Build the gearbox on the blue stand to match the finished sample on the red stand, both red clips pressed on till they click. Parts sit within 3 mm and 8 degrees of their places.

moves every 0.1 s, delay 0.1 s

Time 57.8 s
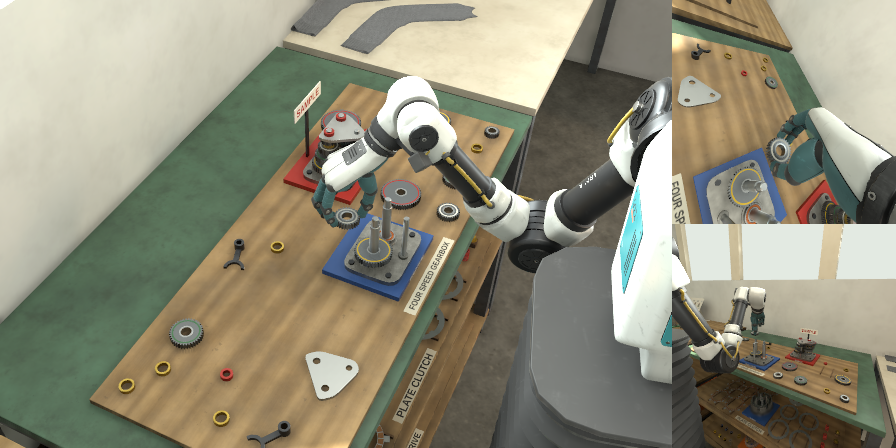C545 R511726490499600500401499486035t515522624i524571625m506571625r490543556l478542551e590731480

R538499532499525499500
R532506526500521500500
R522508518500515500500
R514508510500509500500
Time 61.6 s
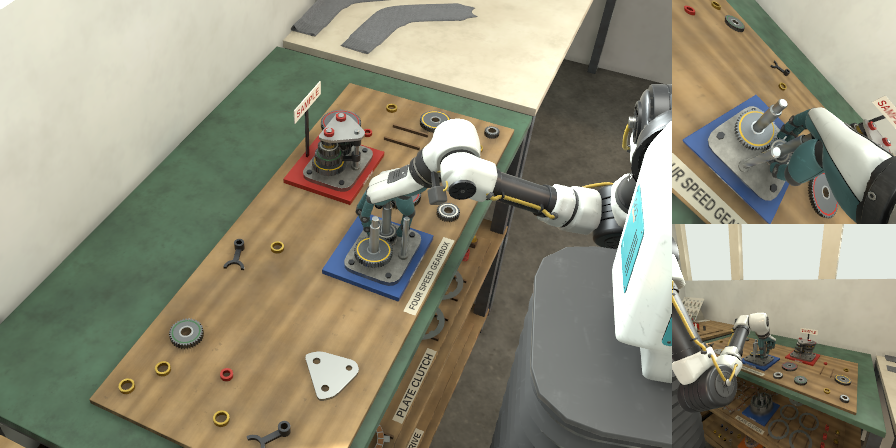C545 R525753503499600497402499520039t514519625i524572626m506572625r490543556l478542551e624731487

Rt501496500i500505500m500504500r500497503l501497503
Rt501499500i500502500r500498506l500498505
Rr500499504
R500494499l500500502
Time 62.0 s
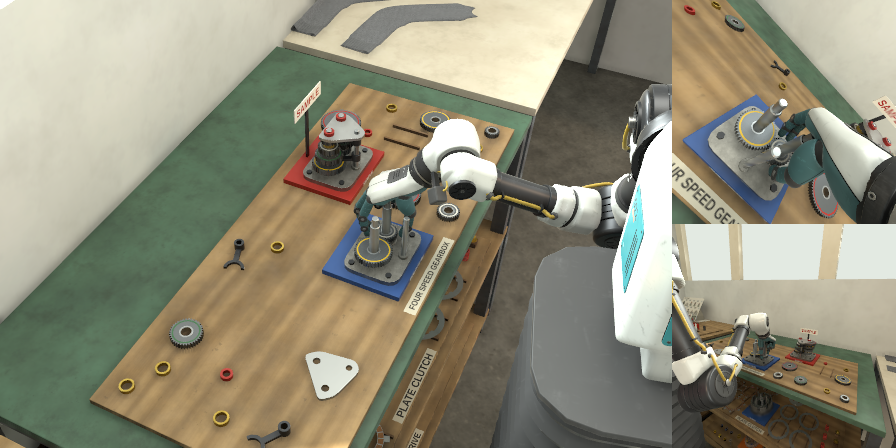C545 R525753503499600497402500520047t515516625i524578626m506577625r490540561l478539555e624731487

R500486499r500500502l501500502
R499474499
R499462499r500500502
R499450501r500500502l500500502
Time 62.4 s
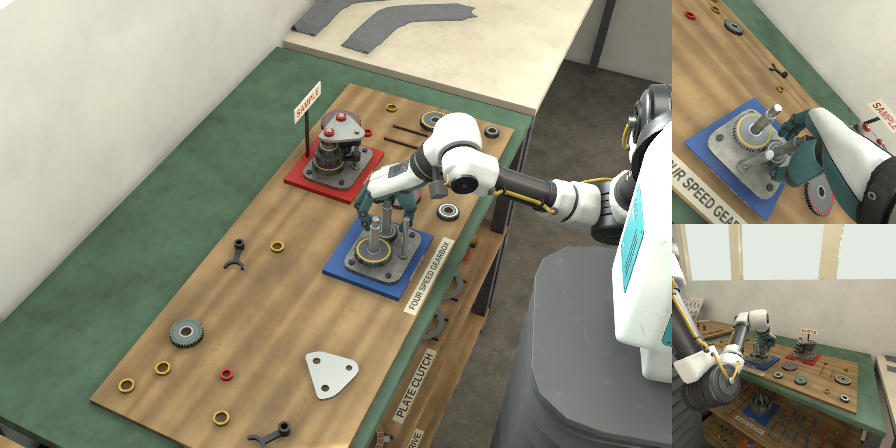C545 R525747503499600497402499520047t515516625i524578626m506577625r490540563l479539557e622729492

R499442504500502499500r500500502
R495449518498507500500r500500502l500500502
R489470540497514500500
R485489557496519501500
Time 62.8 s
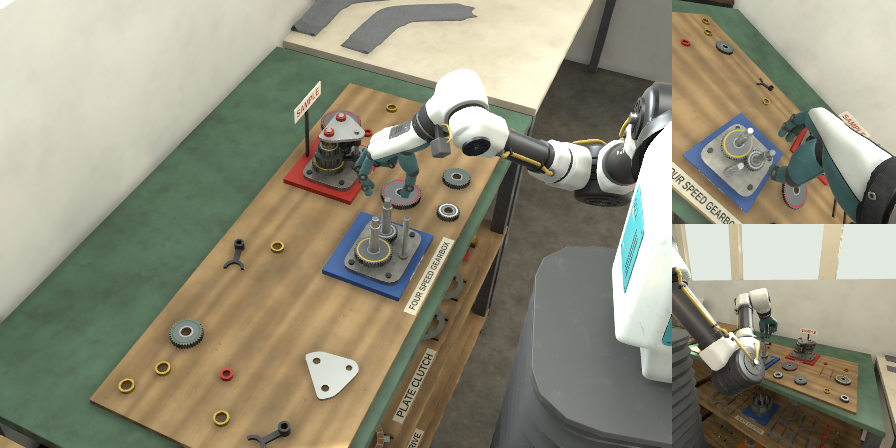C545 R524727508499600496404500526047t515516625i524578626m506577625r490540566l479539559e619714512

R485495562495521502500
R487496563495522503500
R490497562496522503500
R493499563497523503500
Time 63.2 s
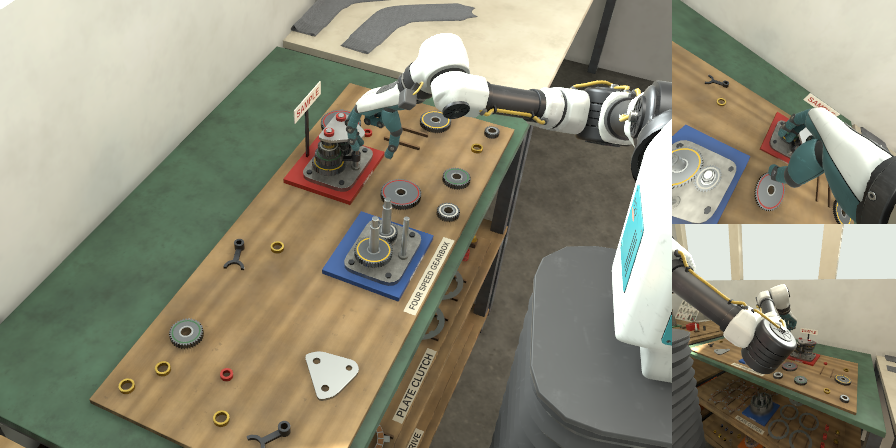C545 R518725533495599490415501553047t515516625i524578626m506577625r490540566l479539560e619701523

R497502563497523503500
R502507562498522504500
R506514561498522504500
R511522558498521504500
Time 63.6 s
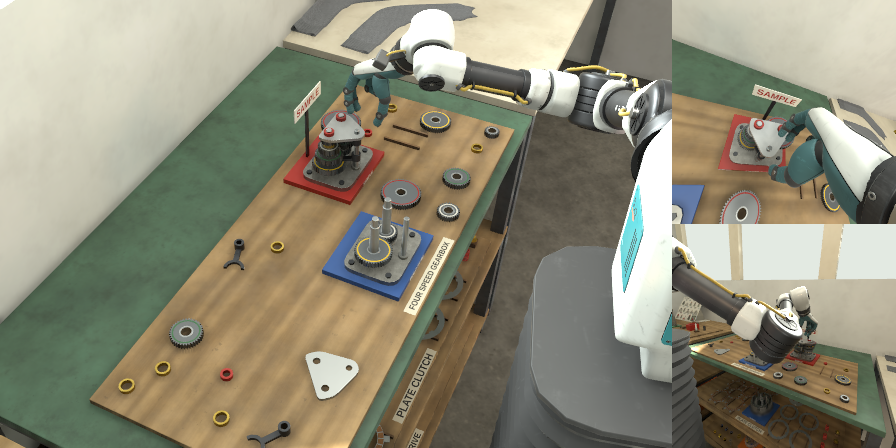C545 R518727559487598488436501577047t515516625i524578626m506577625r490540566l479539560e616699524

R513529555498521504500
R516533552499520503500
R518536551500519503500
R521536551500519504500
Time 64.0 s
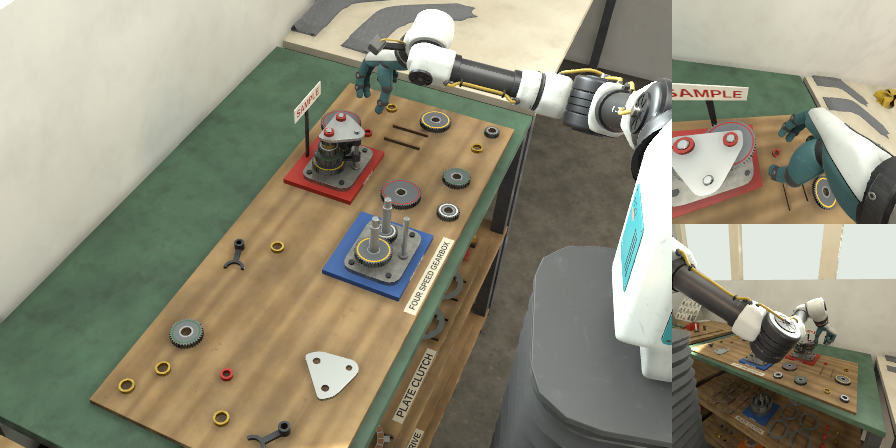C545 R523738583478597489461501592047t515516625i524578626m506577625r490540566l479539560e612702522

R522536549500519504500
R522534545500517503500
R518528535501514502500
R514521525501511502500
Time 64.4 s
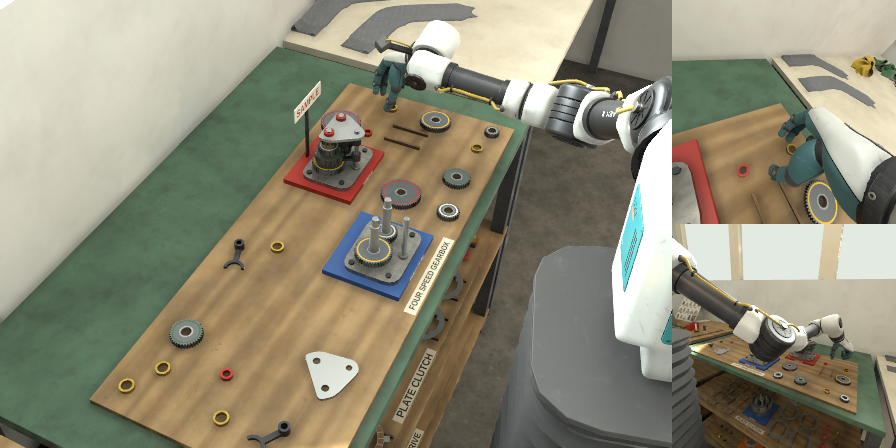C545 R531752603471596494485501599047t515516625i524578626m506577625r490540566l479539560e603704520

R509514515501507501500
R505508507501504500500
R503503501
hold
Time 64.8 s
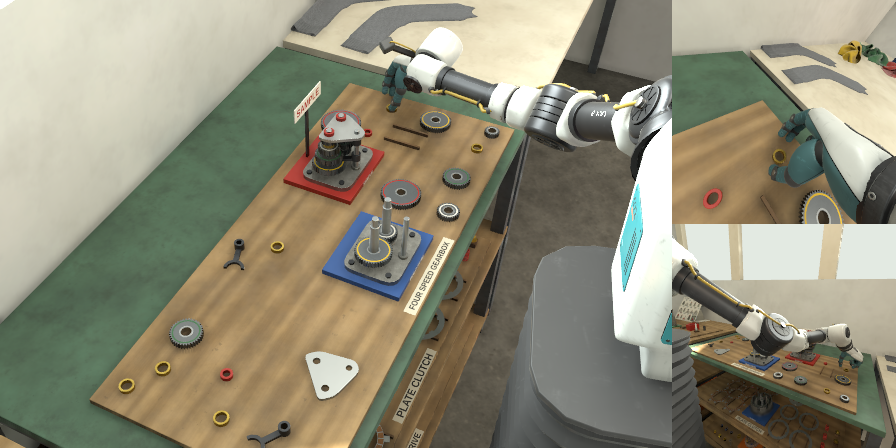C545 R534758610469595497494501600047t515516625i524578626m506577625r490540566l479539560e598704519

R501498498
hold
hold
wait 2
R502497498
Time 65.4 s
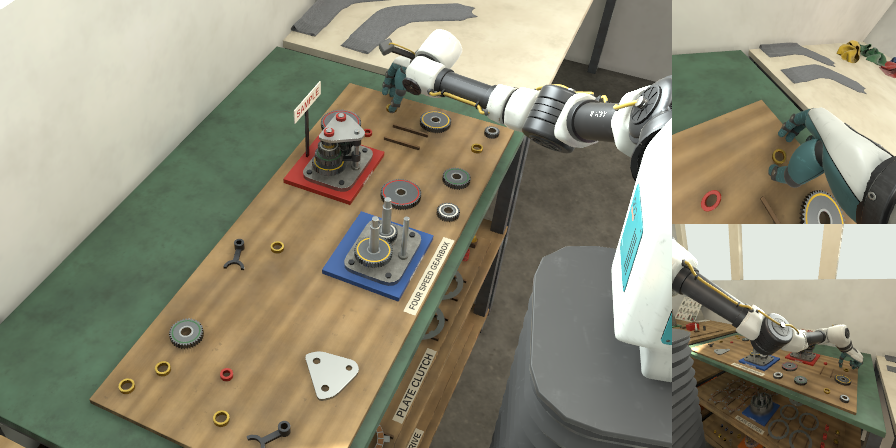C545 R534758610470595498494500600047t515516625i524578626m506577625r490540566l479539560e598704519

hold
R502496498
R502497498
hold
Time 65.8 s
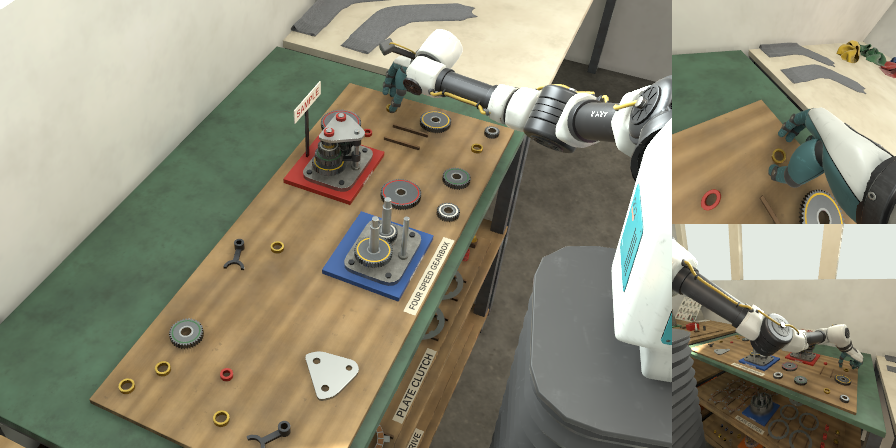C545 R535758609470595498494500600047t515516625i524578626m506577625r490540566l479539560e598704519

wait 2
Rt500497500i499504500m500496498
Rt500489501i497513501m499480487
Rt500479500i495522500m499472472
Rt500476498i494522497m500474459
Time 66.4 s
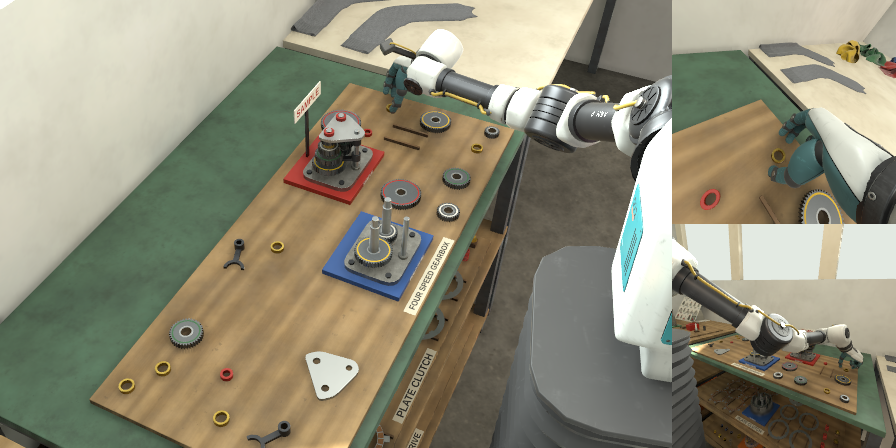C545 R535758609470595498494500600051t515509625i522587627m505563617r490540566l479539560e599704519

Ri494514497m501487465
Rt500491498
Rm501499492
hold
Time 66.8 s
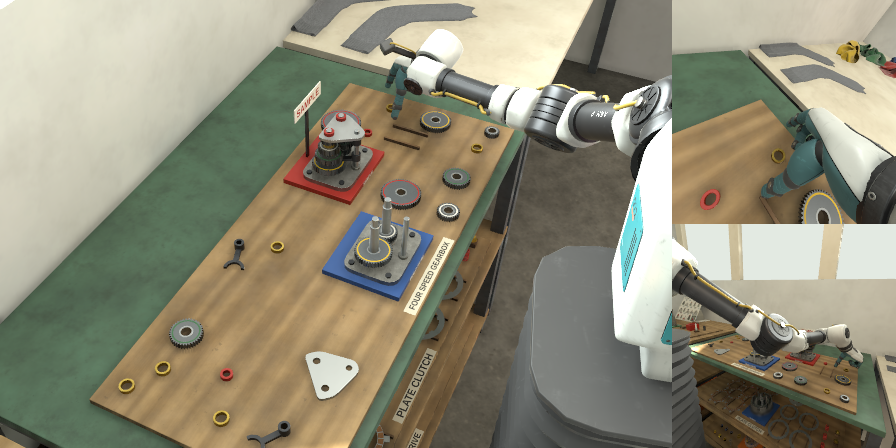C545 R535758609470595498494500600072t515488623i515606624m506544576r490540566l479539560e598704519

hold
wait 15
Rt500507502i500488502
Rt500512501i500482498
Rt500514501i500484496
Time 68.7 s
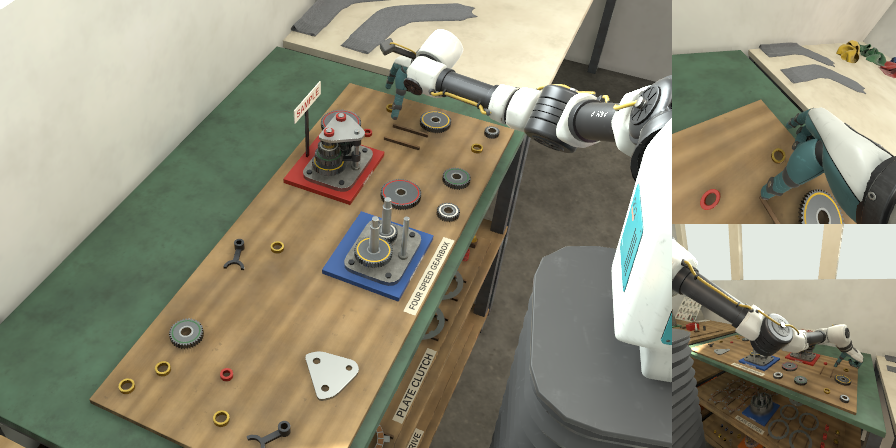C545 R535758609470595498494500600060t515494625i515594625m506543574r490540566l479539560e598704519

Rt500511498i500487486
Rt500509493i501488485
Rt500512485i501490489
Rt501510485i501497496
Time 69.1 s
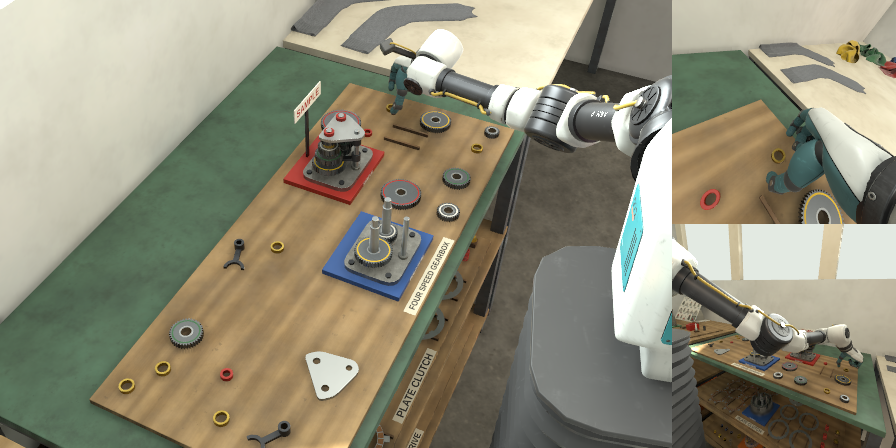C545 R535758609470595498494500600035t516510617i516576608m506543574r490540566l479539560e599704519

Rt501511489i501496499
Rt499500501
Rt499501502i501493498m500500498r500500498l500500498
Rt500502498i500501500m500501500r499500500l501500500
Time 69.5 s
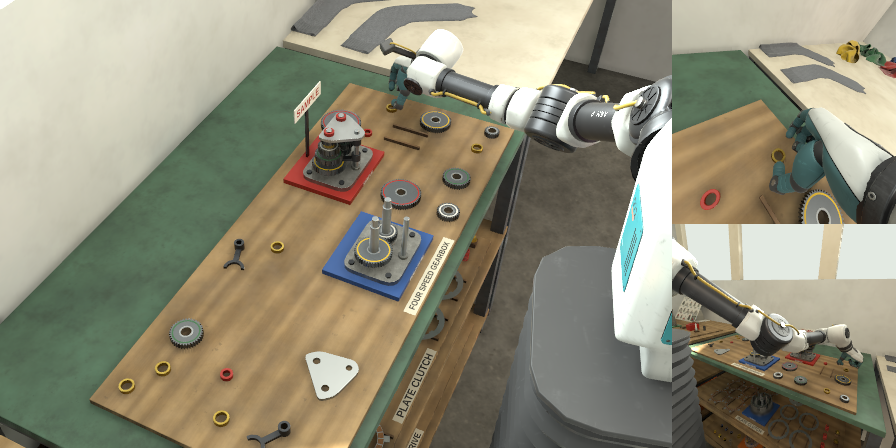C545 R535758609470595498494500600027t515516610i517571607m506543574r490540565l479539559e598704519

Ri500500499m500500499r499500500l500500499
Rt501500497i500502501m500500501r500500501l500500501
Rt500500499i500500501
R501498498t500503499i500497500m500500499r500500499l500500499
R501502497500500501500t500501500i499500500m499500500r500500501l501500500
R501507497t500502499i500498499r500500499
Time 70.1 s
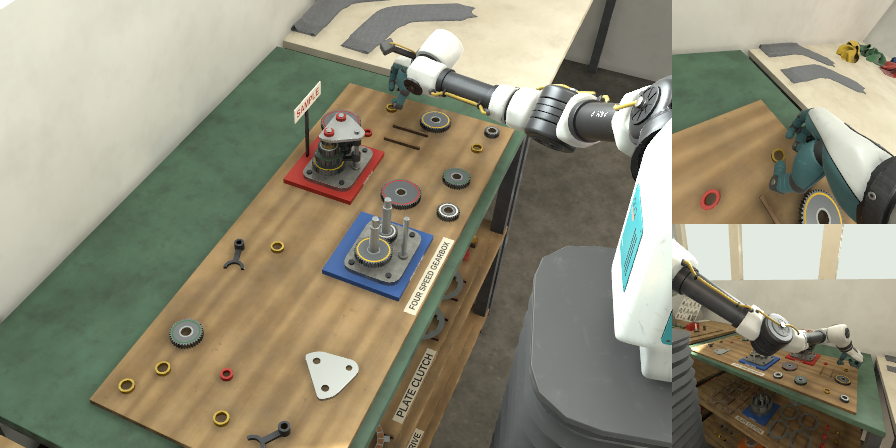C545 R535758609470595498494500600022t516521606i517571607m506543573r490540565l478539559e599704519

R501512497t501500500i500502500m500500501r500500501l500500501
R500513498
R501513497t500500501
R501509498
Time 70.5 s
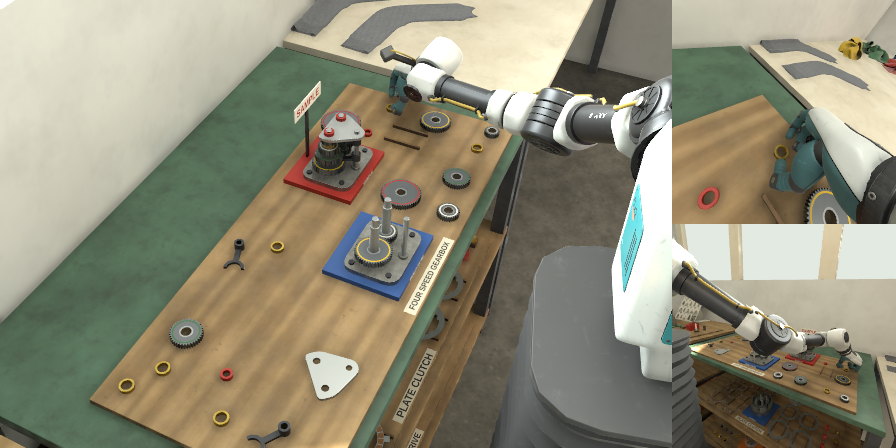C545 R535764609469595498494501600022t517521606i517572607m506543574r490540566l478539560e595705517

R501505498
R501502498
hold
hold
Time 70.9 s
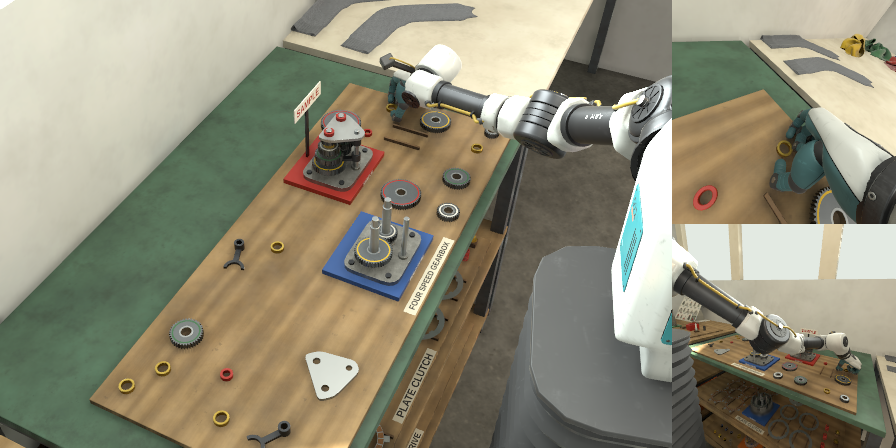C545 R535766609469595498494500600022t517521606i517572607m506543574r490540566l478539560e593705517

hold
Rt501507500i501493501
Rt501512500i501489501
Ri501489500
Ri500495500
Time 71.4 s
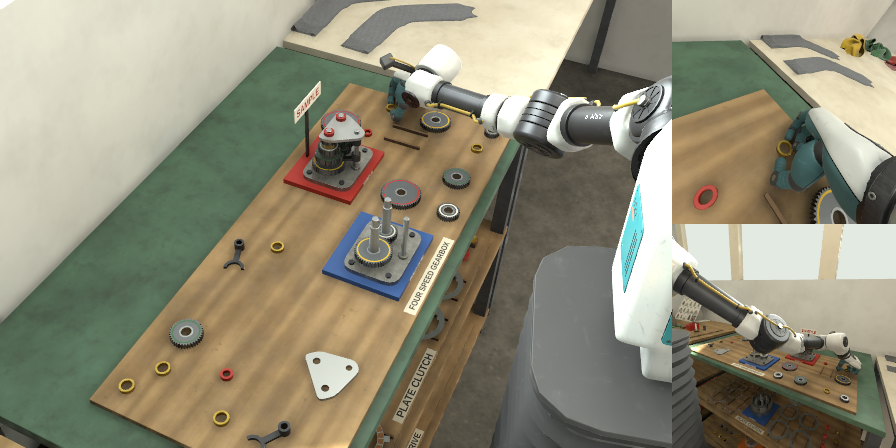C545 R535766609469595498494501600012t518528607i518565608m506543574r490540566l478539560e593705517

Rt499496499i500498498
Rt500500497i501494496m500500497r500500497l501500498
Rt500503497i502492495
Rt500505498i501493497m500500497r500500497l501501497
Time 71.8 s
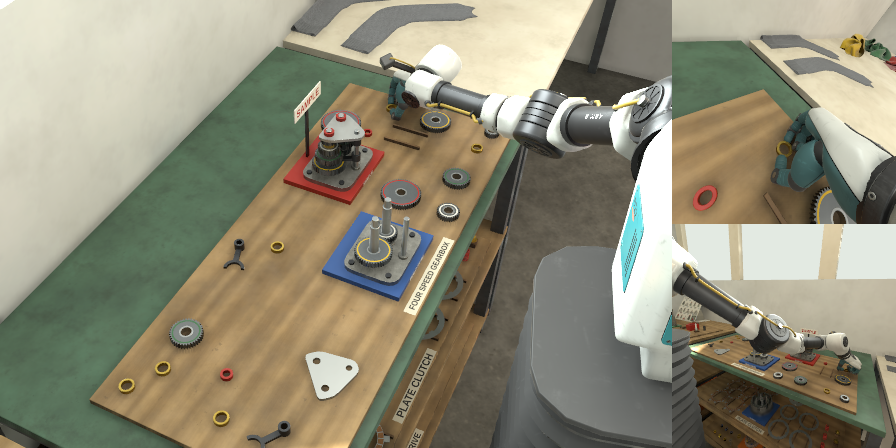C545 R535767609469595498494501600012t517527605i518563607m506543572r490540565l479539559e593705517

Rt500507498i501491497m500500497r500500497l501500497
Rm500500497r500500497l501500497
Rt500503499i501493498m500500497r500500497l500500498
Rt500504498i502492497m500500497r500500497l500500498
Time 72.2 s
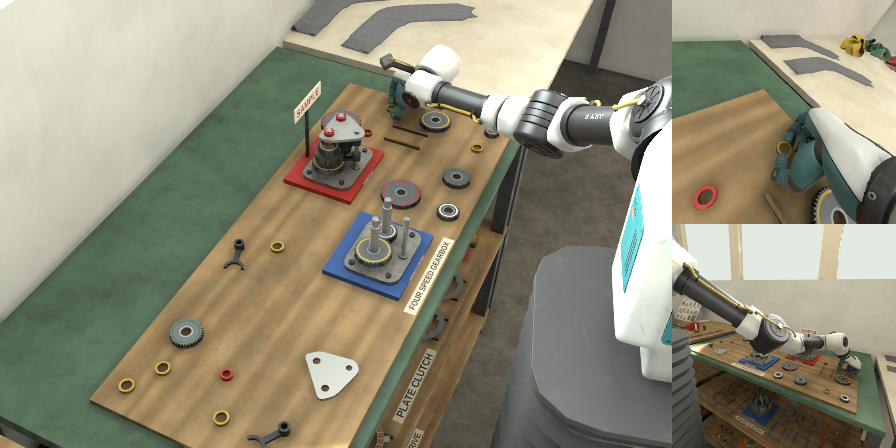C545 R535766609469595498494500600011t518528606i518564608m506544569r490540561l479539555e593705517

Rt500505497i502491496m500500497l500500498
Rt500506497i502490496m500500497r500501497l500501498
R500495498m500500497l500501498e497496500
R500488498m500501498e496488499
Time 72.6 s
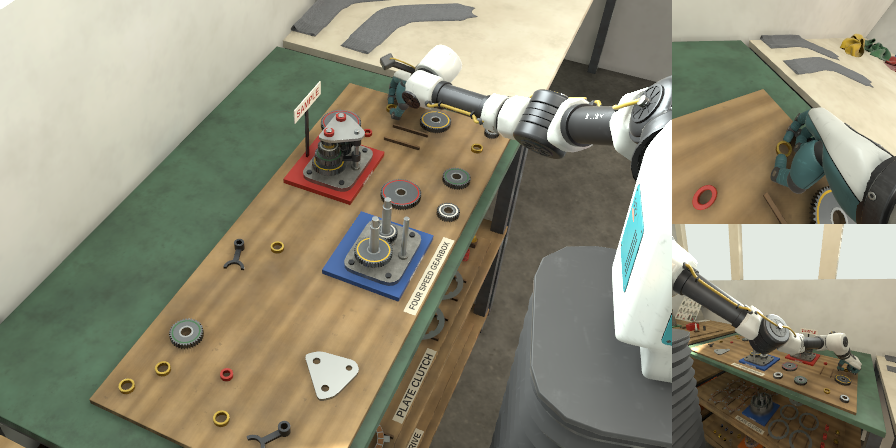C545 R535766609469595498494500600011t518528607i518564608m506544565r490540558l479540553e594705517

R500479498t500505497i501492496r500501499l500501499e495479499
R501470498t499502498i500494497m500501499e497474500
R502470498t499501499i500495498r499502500e498474500
R502475498m500500501e496475499
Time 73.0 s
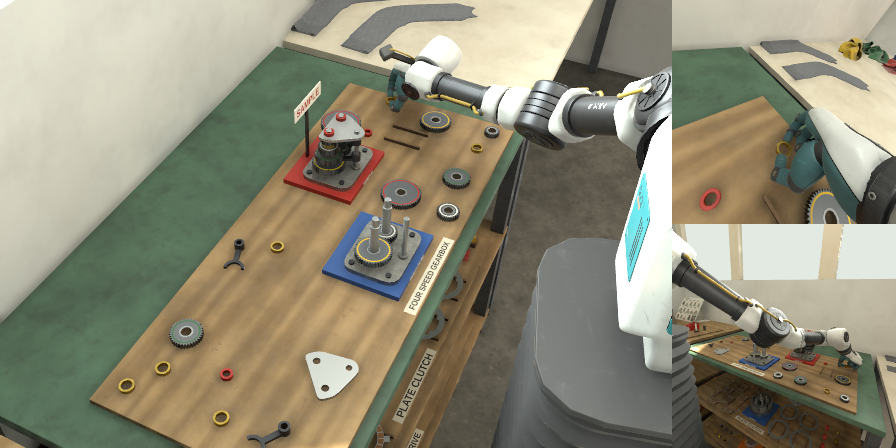C545 R534758609469595498494500600011t518528607i518564608m506545563r490542556l478541551e594697517

R502479498e494476499
R501480497l500500501e494476498
R502479498e494475499
R501481497e490474498
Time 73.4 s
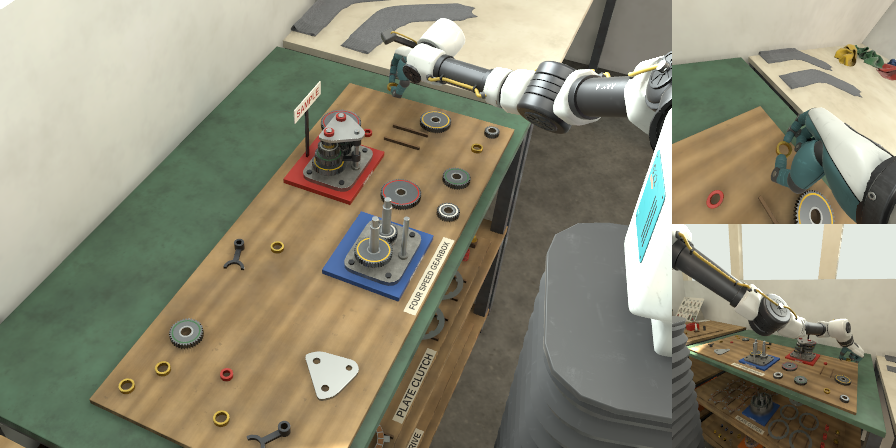C545 R535750609469595498494501600011t518528607i518563608m506545564r490543557l478541552e592688516

R501488497e486475498
R501495497
hold
hold
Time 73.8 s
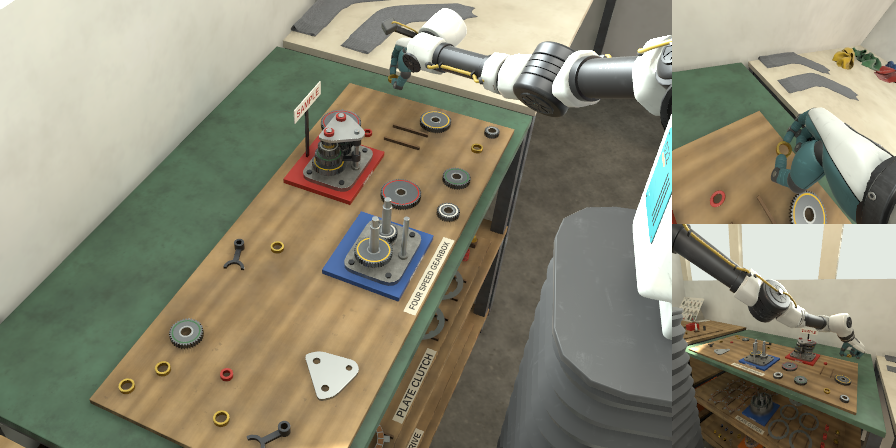C545 R535746609469595498494500600011t518528607i518563608m506545564r490543557l478541552e589681516

hold
hold
R501494490501498500500
R501492482501496500500
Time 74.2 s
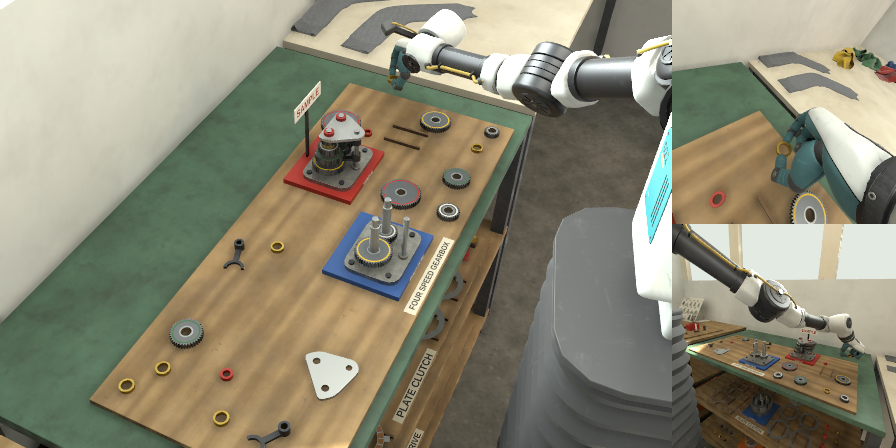C545 R535747609469595498494500600011t518528607i518563608m506545564r490543557l478541552e592683516

R500490472500493500500t499502498l501500500
R499487467500492501500t499503498i501494497
R497486459500490500500t500504497i502492496m500500499r500500499l501500499
R496484451499487500500t500505498
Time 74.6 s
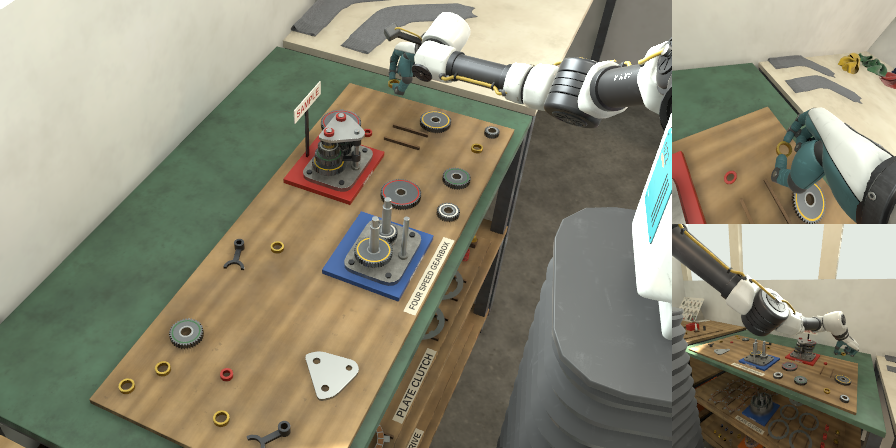C545 R534743598469595496485499599011t517528607i518564608m506545564r490543557l478541552e610689515

R495483444499485500500t500506497i501490495
R495483438499484500500i501490495
R495484433499483500500l500501500
R494485432499482500500
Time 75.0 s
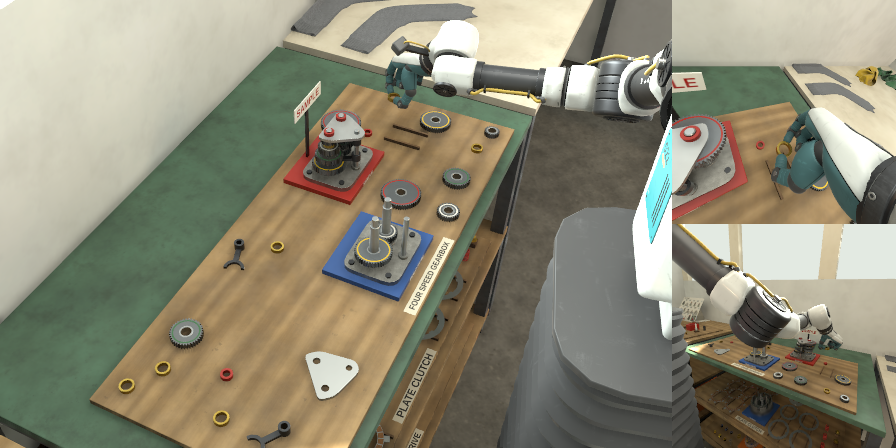C545 R532737575471595490465499594011t517528607i518563608m506545563r490543556l478541551e628686517

R494487432499482500500
R493489432499482501500
R493491432499482501500
R493493432499482500500
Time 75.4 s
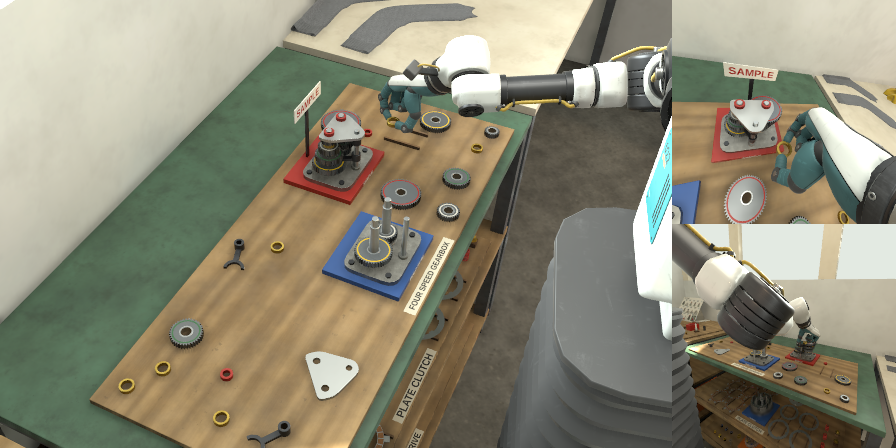C545 R530733547474595483443499582011t517528607i518564608m506545563r490543556l478542551e636685516

R493495432500482500500
R493497432500482500500
R493498434500482500500
R493500444499485500500
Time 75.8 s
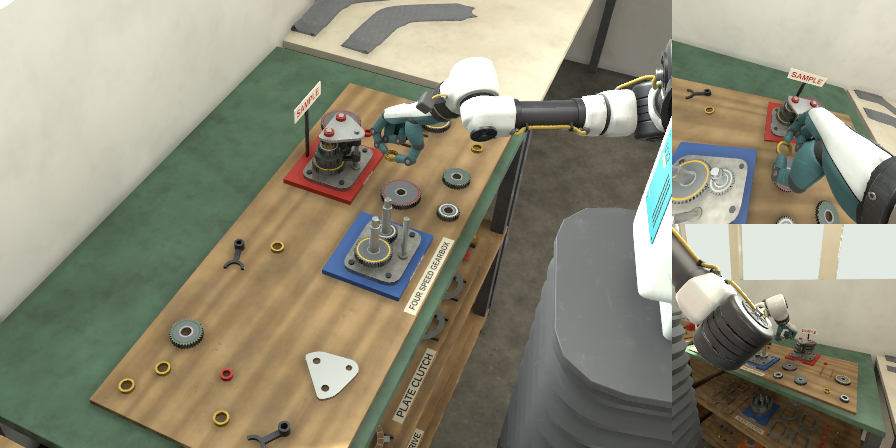C545 R527732520479595478425499566011t517528607i518564608m506545563r490543556l478542551e635699503

R494502455499488500500t500504497i502491496
R496504470500492500500t500505497
R498503482500495500500t499503498i501493497
R499502491t499501499i500495498
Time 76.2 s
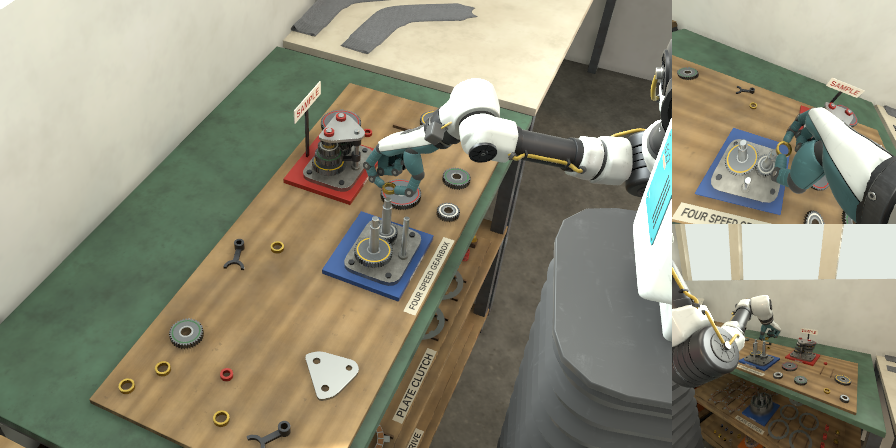C545 R525733503483595475416499554011t518528607i518564608m506545563r490543556l478542551e632708489

Rl500499500
Ri501495497m500500501r500500501l500499501
hold
hold
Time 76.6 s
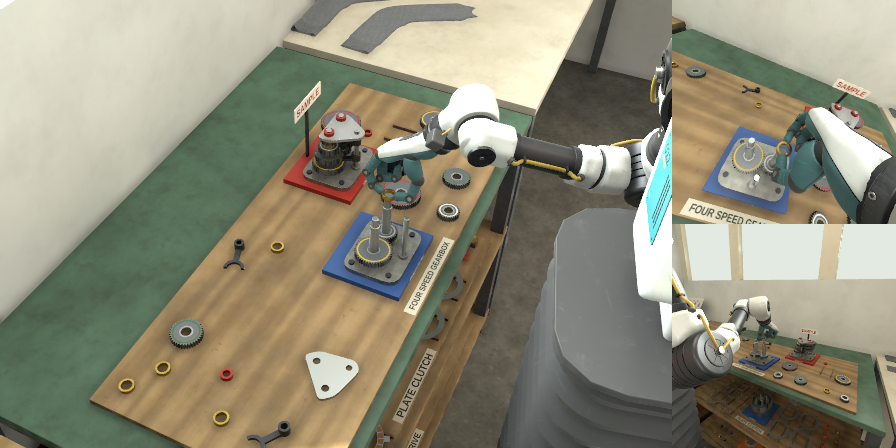C545 R525734502483595474415499553011t517528607i518563608m506545564r490543557l478541552e631709488

hold
hold
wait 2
R499499500
R499500500
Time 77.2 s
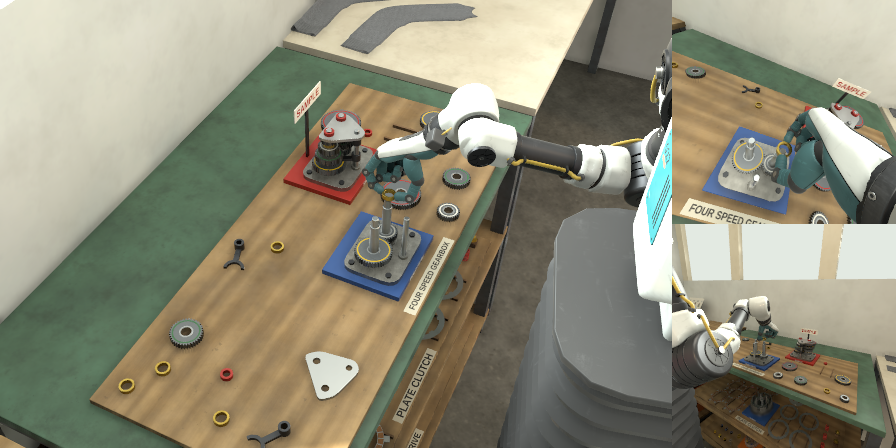C545 R525734502483595474415499553012t517528607i518564608m506545564r490543557l478541552e631709488

R499500500
hold
hold
R499505499499499498500
R498511500499499497500
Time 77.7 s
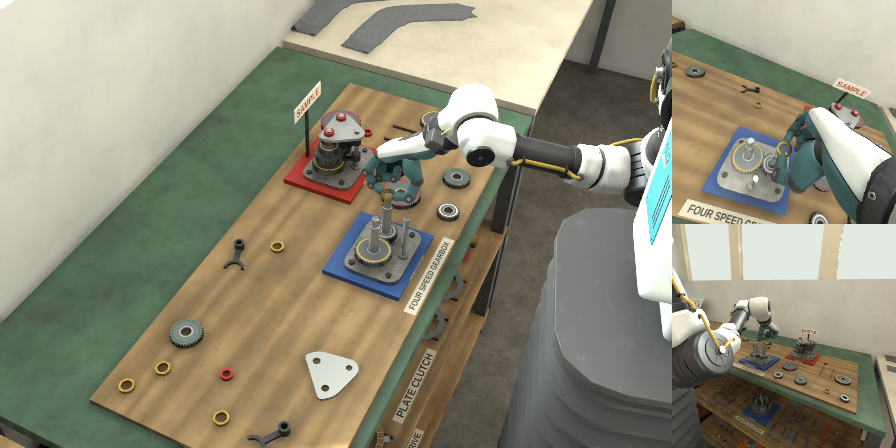C545 R525734502483595474415499553012t517528607i518564608m506545564r490543557l478541552e631709488

R498512500
R499510499
R500508499
R500508499
